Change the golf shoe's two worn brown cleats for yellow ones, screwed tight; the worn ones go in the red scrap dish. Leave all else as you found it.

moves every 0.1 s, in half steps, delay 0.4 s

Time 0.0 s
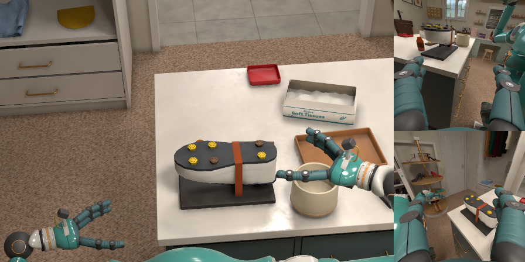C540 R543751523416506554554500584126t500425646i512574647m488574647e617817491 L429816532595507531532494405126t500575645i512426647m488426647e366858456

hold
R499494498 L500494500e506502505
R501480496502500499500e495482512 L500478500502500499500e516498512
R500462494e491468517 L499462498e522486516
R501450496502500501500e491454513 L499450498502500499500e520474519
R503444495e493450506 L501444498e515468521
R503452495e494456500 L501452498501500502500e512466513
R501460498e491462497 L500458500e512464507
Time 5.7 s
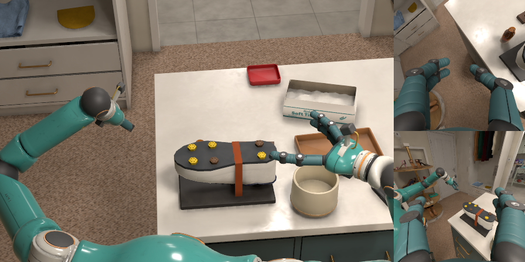C540 R539729511425506566566499575126t500425646i512574647m488574647e602797471 L432781597508576564582531452037t500528646i512474646m488474646e365772537

B496537444
B496538443
B495538442
B495538442
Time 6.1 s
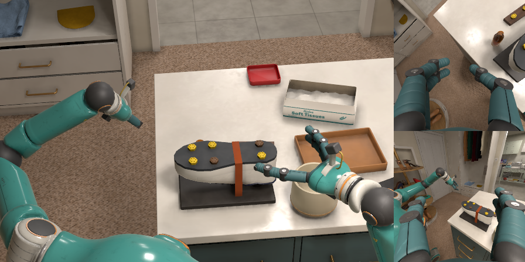C540 R532729500437506577577499564126t500425646i512574647m488574647e589797451 L440781601518576562574531440037t500528646i512474646m488474646e364772552

B495539443
B496538443
B496537444
B496536447
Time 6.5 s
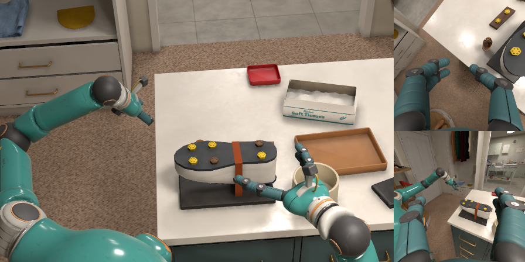C540 R522729489451506587587499549126t500425646i512574647m488574647e570797431 L450781605529576558562531428037t500528646i512474646m488474646e367772569

B496534450
B496531452
B496529455
B496527458
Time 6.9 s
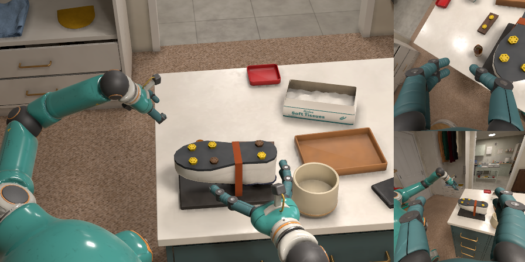C540 R511729480467506594594499533126t500425646i512574647m488574647e548797415 L460781607539576552549531418037t500528646i512474646m488474646e372772586

B496525463
B497522468
B497518473
B498515477
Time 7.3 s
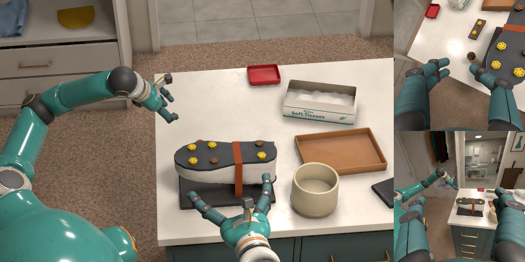C540 R501729474481506598598499519126t500425646i512574647m488574647e528797404 L468781606546576546536531412037t500528646i512474646m488474646e379772599

B498512482
B499508488
B499504494
hold
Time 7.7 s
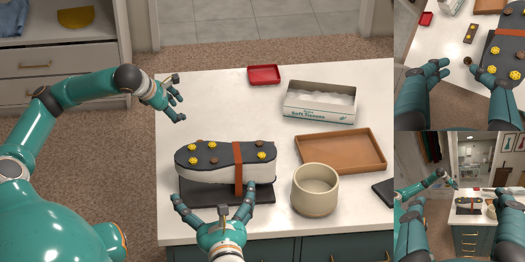C540 R494729471490507599599499510126t500425646i512574647m488574647e512797398 L474781606550576542528531409037t500528646i512474646m488474646e384772608

hold
hold
hold
hold
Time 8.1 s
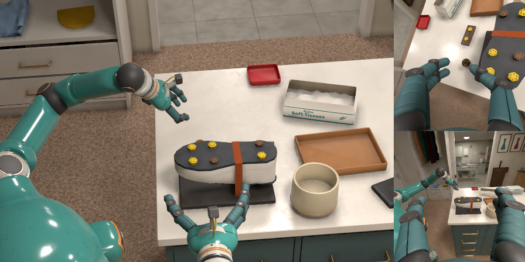C540 R491729471493507600600499507126t500425646i512574647m488574647e506797396 L475781606551576540525531408037t500528646i512474646m488474646e387772611

B500501499
B500503495
B500507490
B500512484
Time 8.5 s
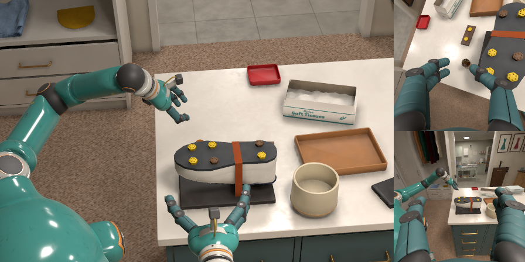C540 R492729470493507600600499507126t500425646i512574647m488574647e506797396 L476781606551576540525531408037t500528646i512474646m488474646e387772611

B501516478
B501519473
B501522468
B501526463
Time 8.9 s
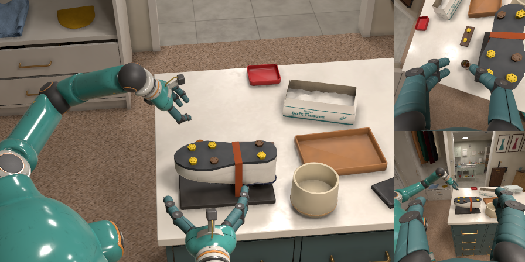C540 R490729470495506600600499505126t500425646i512574647m488574647e504797396 L477781605552576539523531408037t500528646i512474646m488474646e388772612

B502529459
B502531456
B502533453
B502535450
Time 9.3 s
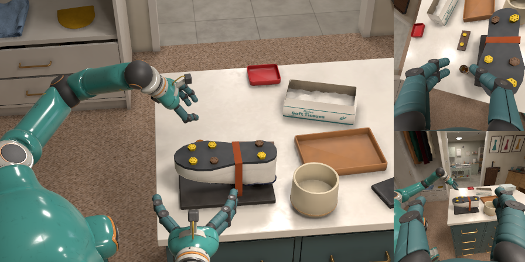C540 R484729469504506600600499496126t500425646i512574647m488574647e493797395 L483781605555576534515531406037t500528646i512474646m488474646e394772620

B502536448
B502537447
B503538447
B503538447
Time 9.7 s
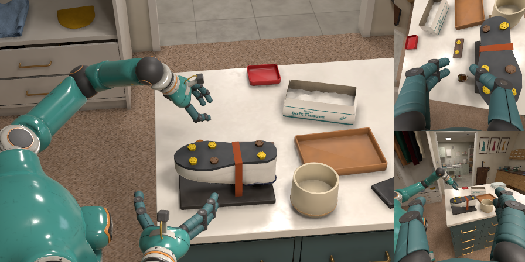C540 R475729470518506598598499482126t500425646i512574647m488574647e474797394 L493781605559576526502531405037t500528646i512474646m488474646e406772630

B503537447
B502536448
B502535450
B502533452
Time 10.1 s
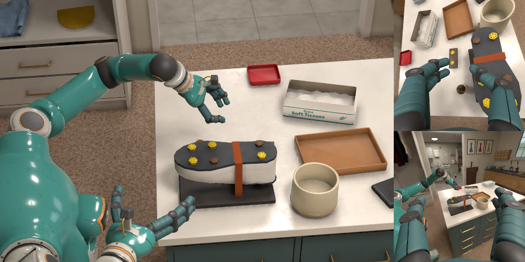C540 R464729472534506594594499466126t500425646i512574647m488574647e451797397 L503781602563576516487531406037t500528646i512474646m488474646e422772641

B502531455
B502529460
B501526463
B501522468
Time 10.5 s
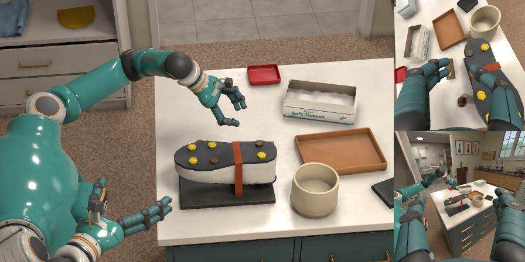C540 R454729475548506588588499452126t500425646i512574647m488574647e429797404 L513781597565576506472531409037t500528646i512474646m488474646e439772649

B501519473
B501516478
B500512483
B500508489
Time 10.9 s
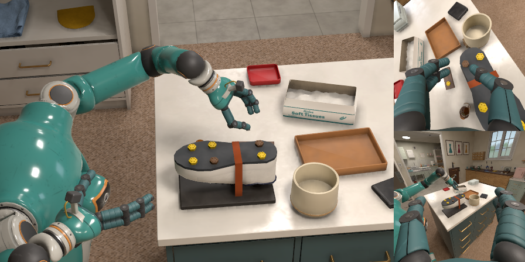C540 R447729479558507581581499442126t500425646i512574647m488574647e413797411 L521781593565576498461531413037t500528646i512474646m488474646e454772653

B500503495
hold
hold
hold
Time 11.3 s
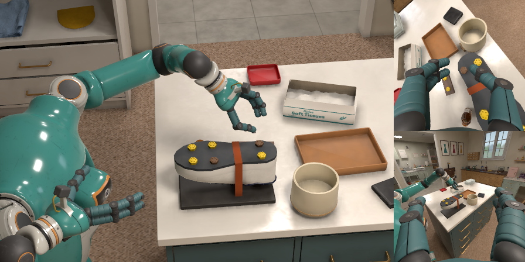C540 R443729481563507577577499437126t500425646i512574647m488574647e404797416 L524782591565576494456531416037t500528646i512474646m488474646e463772655

hold
hold
hold
hold
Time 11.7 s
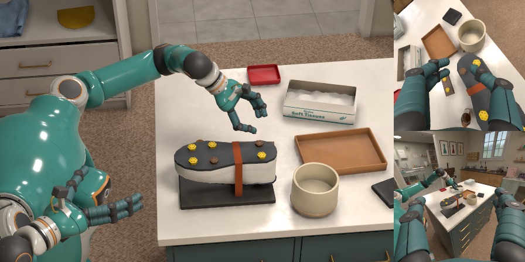C540 R443729481563506577577499436126t500425646i512574647m488574647e403797417 L524781590565576494455531416037t500528646i512474646m488474646e463772655

E510501
E534502
E567504
E600506
E625508
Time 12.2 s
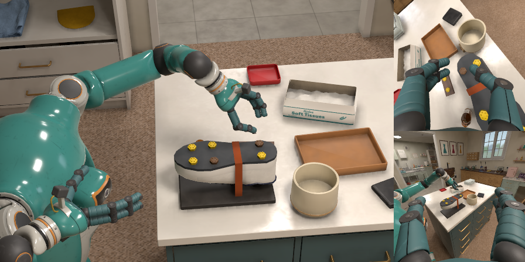C540 R443729481563506577577499436126t500425646i512574647m488574647e403797417 L524781590565576494455531416037t500528646i512474646m488474646e463772655

E639509
E641509
E629508
E605506
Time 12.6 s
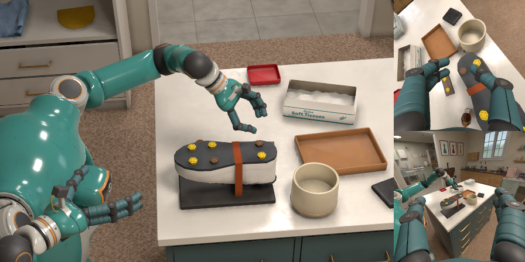C540 R443729481563506577577499436126t500425646i512574647m488574647e403797417 L524781590565576494455531416037t500528646i512474646m488474646e463772655

E571504
hold
hold
hold
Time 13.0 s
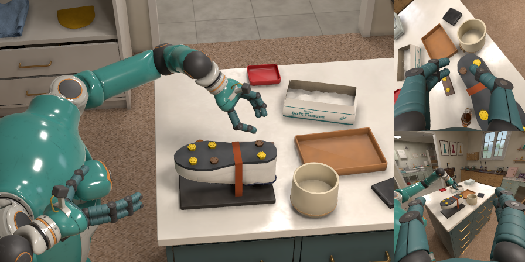C540 R443729481563506577577499436126t500425646i512574647m488574647e403797417 L524781590565576494455531416037t500528646i512474646m488474646e463772655

hold
hold
hold
hold
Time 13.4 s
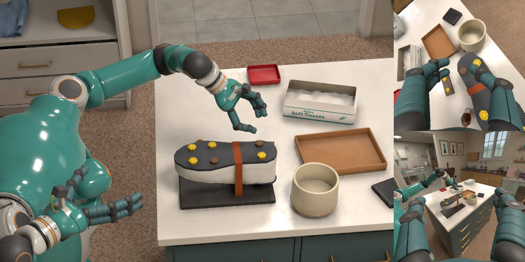C540 R443729481563506577577499436126t500425646i512574647m488574647e403797417 L524781590565576494455531416037t500528646i512474646m488474646e463772655

L503504500502502507500
L506508502503504515500
L509512502506506528500e510474485
L510518503510510536500e515462478
L512520504510514539500e516460474
L513524503509514540500e515460471
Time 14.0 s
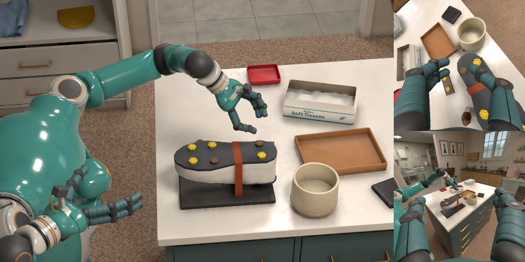C540 R443729481563506577577499436126t500425646i512574647m488574647e403797417 L525782590562578494453531417037t500528646i512474646m488474646e464772655

L512518502509514540500e515456466
L509524502509516540500e517460460
L507522501506514538500e516466457
L506520502504510534500e515472456
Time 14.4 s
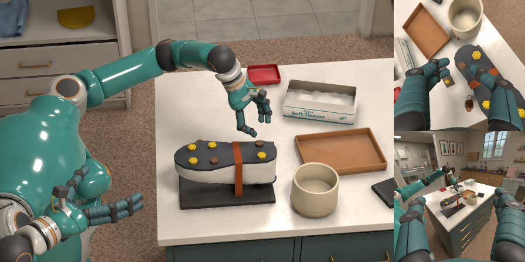C540 R443729481563507577577499436126t500425646i512574647m488574647e403797417 L527787591538592496440522423037t500528646i512474646m488474646e467766650

L504516501503506522500e511482467
L502514501501504511500e505490484
L502510501
L502500501500500500500
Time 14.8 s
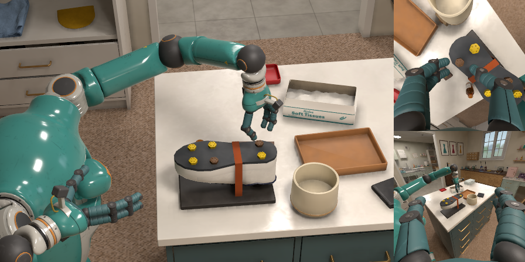C540 R443729481563506577577499436126t500425646i512574647m488574647e403797417 L528792591509600499428506431037t500528646i512474646m488474646e470757642

hold
L500502500
hold
hold
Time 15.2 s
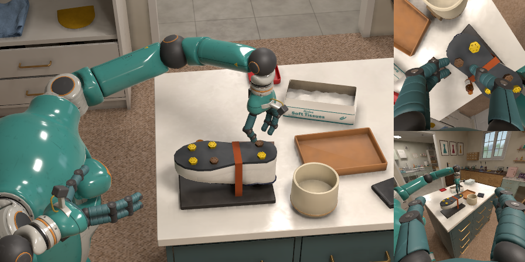C540 R443729481563506577577499436126t500425646i512574647m488574647e403797417 L528794592500600500426500433037t500528646i512474646m488474646e472754637

L498502499500522500500
L497506498500564500500
L496508499500592500500
L497508500500602500500
L499510502500606500500
